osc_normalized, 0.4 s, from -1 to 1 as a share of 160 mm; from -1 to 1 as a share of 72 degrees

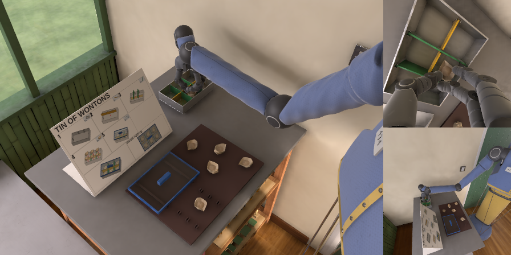R 674 -736 62, -15 11 -98, -99 2 15, 4, tips 0 -21 176, 15 21 180, -15 -10 160. Base. Camera 417 464 1171, 14 -65 -74, -98 -21 0

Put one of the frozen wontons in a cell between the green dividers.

[-0.002, -0.001, -0.055, 0.003, 0.003, 0.000, 1.00, 0.000, 0.000, 0.000, 0.000, 0.000, 0.000, 0.000, 0.000, 0.000, 0.000, 0.000, 0.000]
